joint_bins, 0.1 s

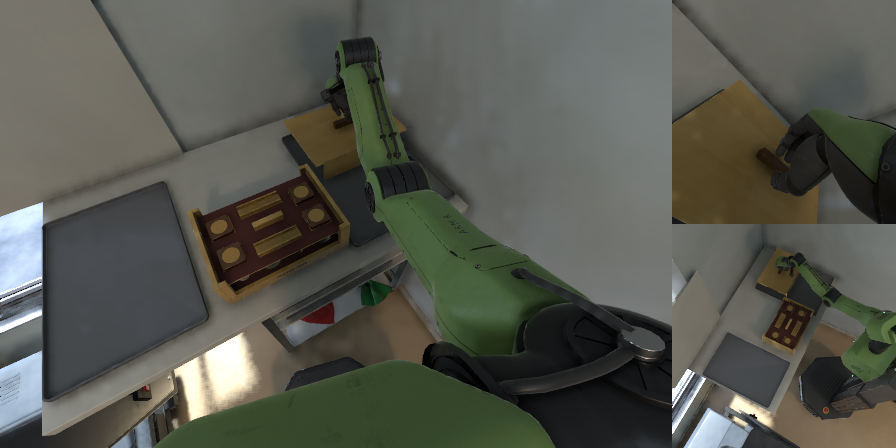R joints 58 3 54 -74 -21, 752 -211 130, 4 -25 -97, 97 24 -2, 23, tips 15 27 124, 24 66 125, 6 65 125, -10 40 66. Torso joints 659. Base. Camera 118 -18 600, 52 -14 -84, -26 -97 0

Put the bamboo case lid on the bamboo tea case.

135 128 110 138 126 63 128 128 128 128 128 128 128 128 128 128 128 128 128 128 128 128
